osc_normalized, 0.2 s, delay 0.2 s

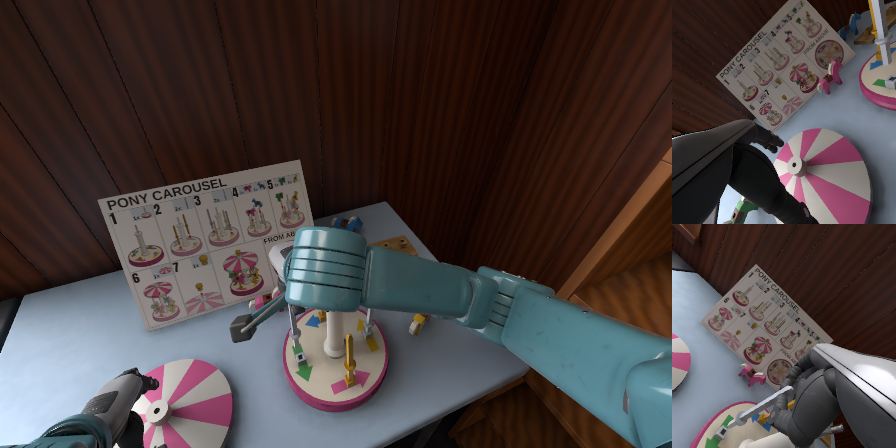R 428 -76 236, 7 1 -100, 100 0 7, 0, tips 18 35 106, 19 54 108, 6 44 63. L 374 168 122, 0 0 -100, -100 0 0, 96, tips 15 12 123, 21 -106 124, 4 -106 125. Base. Head -22 41. Camera 137 -31 638, 70 -28 -66, -37 -93 0

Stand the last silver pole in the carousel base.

[0.000, 0.000, -0.003, 0.000, 0.000, 0.000, 0.99, 0.000, 0.000, 0.000, 0.000, 0.000, 0.000, -0.003, -0.006, -0.003, 0.000, 0.000, 0.000, 0.000, 0.000, 0.000, -1.00, 0.000, 0.000, 0.000, 0.000, 0.000, 0.000, 0.000, 0.000, 0.000, 0.000, 0.000, 0.000, 0.000, 0.000]
